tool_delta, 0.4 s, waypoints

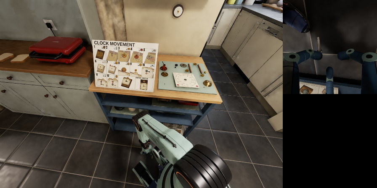R 68 1188 268, 17 98 -9, -74 19 64, 40, tips 0 -28 133, 25 14 132, -24 14 132. Base. Camera 1335, 0 75 66, 100 0 0

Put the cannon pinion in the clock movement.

R492491515501518552499t500500500i500500500m500500500 B500500500
